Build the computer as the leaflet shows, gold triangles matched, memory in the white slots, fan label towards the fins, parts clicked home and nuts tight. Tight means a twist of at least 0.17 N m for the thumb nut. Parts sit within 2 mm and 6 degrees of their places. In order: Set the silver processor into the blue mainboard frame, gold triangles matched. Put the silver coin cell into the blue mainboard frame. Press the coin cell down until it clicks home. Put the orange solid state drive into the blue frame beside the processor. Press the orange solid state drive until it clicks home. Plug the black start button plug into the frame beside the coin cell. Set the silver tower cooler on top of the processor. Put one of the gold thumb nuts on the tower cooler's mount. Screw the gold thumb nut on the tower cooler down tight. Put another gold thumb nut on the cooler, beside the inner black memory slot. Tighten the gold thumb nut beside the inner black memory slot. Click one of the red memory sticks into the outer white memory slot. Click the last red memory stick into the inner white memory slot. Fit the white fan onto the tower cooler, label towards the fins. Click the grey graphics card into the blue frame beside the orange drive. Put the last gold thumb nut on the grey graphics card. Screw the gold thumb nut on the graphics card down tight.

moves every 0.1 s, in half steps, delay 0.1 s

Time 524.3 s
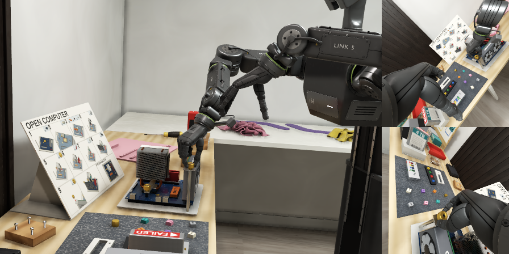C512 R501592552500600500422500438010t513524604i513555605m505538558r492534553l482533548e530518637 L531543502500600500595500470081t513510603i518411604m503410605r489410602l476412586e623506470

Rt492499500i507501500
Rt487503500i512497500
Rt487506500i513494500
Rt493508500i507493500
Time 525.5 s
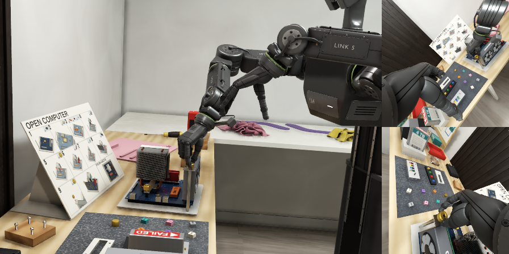C512 R502592552500600500422500438003t504528605i522550605m505538558r492534554l482533548e530518637 L531543502500600500595500470081t513510603i518411604m503410605r489410602l476412586e623506470

Rt512515494
Rt511517494i497486494
hold
hold
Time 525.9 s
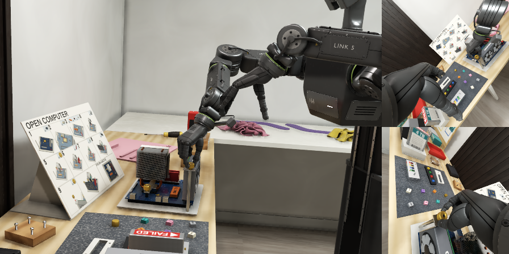C512 R501592553500600500422500438007t511525605i516553605m505538558r492534554l482533548e530518637 L530543502500600500595500470081t513510603i518411604m503410605r489410602l476412586e623506470

Rt501499499i498502500
Rt501496499i498505500
Rt499496499i499505500
Rt495498500i505503500
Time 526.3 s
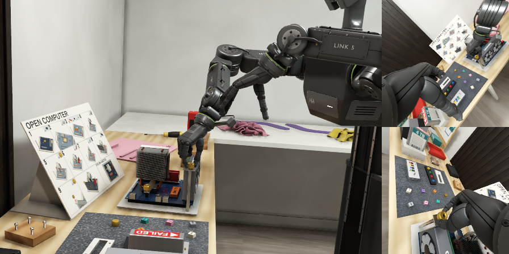C512 R501592552500600500422500438011t513523605i513556605m505538558r492534554l482533548e530518637 L531543502500600500595500470081t513510603i518411604m503410605r489410602l476412586e623506470

Rt489501500i510499500
Rt486505500i513494500
Rt490507500i510493500
Rt498510500i502491499
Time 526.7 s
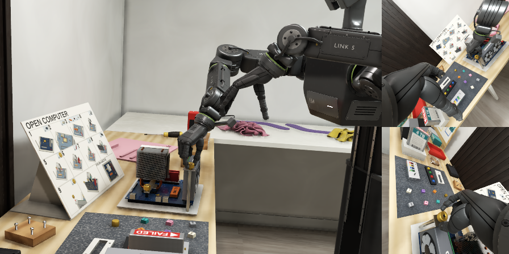C512 R502592552500600500422500438012t504523604i522557605m505538558r492534554l482533548e530518637 L531543502500600500595500470081t513510603i518411604m503410605r489410602l476412586e623506470

Rt508514499i495487497
Rt512516497i492485494
Rt514510499i494489496
Rt514509498
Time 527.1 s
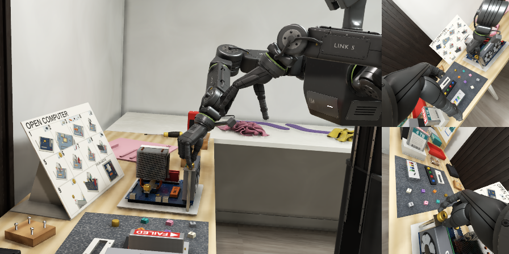C512 R502592553500600500422500438000t501531605i524548605m505538558r492534554l482533548e530518637 L531543502500600500595500470081t513510603i518411604m503410605r489410602l476412586e623506470

Rt514510497i494490495
Rt513512496i494489495
Rt512514495i494488494
Ri495487494
